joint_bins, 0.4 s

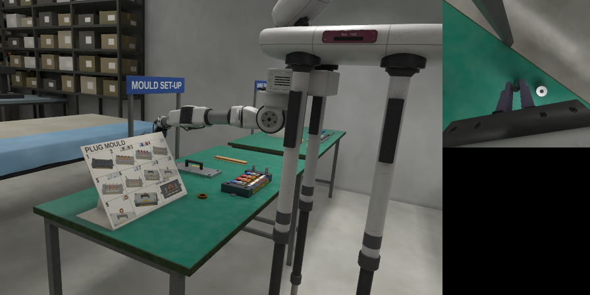R joints -7 86 106 44 96 75 91, 938 -132 46, 17 19 -97, 75 -66 0, 15. Torso joints 683. Base. Camera -156 1115 523, 47 -86 -22, -87 -49 6

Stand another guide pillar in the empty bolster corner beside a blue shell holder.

123 135 126 139 126 133 124 0 128 128 128 128
